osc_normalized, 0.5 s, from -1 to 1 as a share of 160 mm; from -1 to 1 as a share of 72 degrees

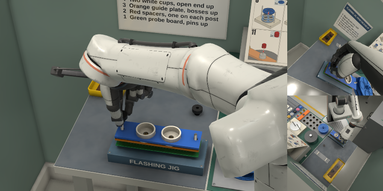R 591 -125 119, 1 -1 -100, 57 -82 1, 20, tips 21 43 176, 34 84 178, 9 85 178, -15 61 79, -31 60 72. Base. Camera -105 412 892, 58 -51 -63, -68 -74 -3

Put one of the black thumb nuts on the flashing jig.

[-0.010, 0.010, 0.000, 0.000, 0.000, 0.000, 0.92, 0.000, 0.000, 0.000, 0.000, 0.000, 0.000, 0.000, 0.000, 0.000, 0.000, 0.000, 0.000, 0.000, 0.000, 0.000, 0.000, 0.000, 0.000]
